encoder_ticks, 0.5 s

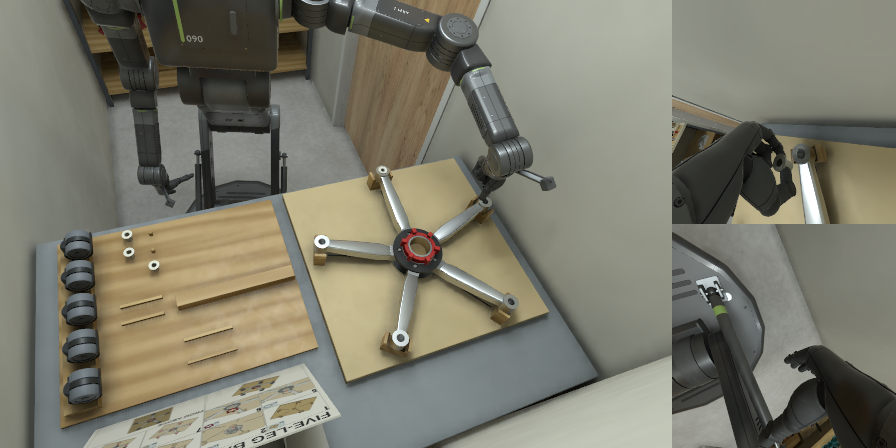R joints -21 5 -3 57 6 -65 60, -42 -210 488, -65 53 -54, 3 -69 -72, 96, tips 15 -12 123, 21 106 124, 4 106 125, -12 107 122, -28 104 102. L joints 70 77 -82 64 73 -99 133, 321 671 941, 10 -14 -98, 83 -53 16, 3, tips 18 -33 106, 19 -58 108, 7 -45 62, -10 -43 55, -22 -42 51. Torso joints 364. Base. Camera 951 166 1776, -53 12 -84, 6 99 11
1810,2101,2014,2693,2120,1303,2733,96,15,-12,123,21,106,124,4,106,125,-12,107,122,-28,104,102,2843,2925,1120,2773,2880,916,3557,3,18,-33,106,19,-58,108,7,-45,62,-10,-43,55,-22,-42,51,364,0,0,2048

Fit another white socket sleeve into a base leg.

1810,2101,2014,2693,2120,1303,2733,96,15,-12,123,21,106,124,4,106,125,-13,107,122,-28,104,102,2837,2915,1120,2744,2878,926,3560,0,19,-39,102,20,-49,104,7,-44,63,-10,-44,55,-22,-42,51,364,0,0,2048
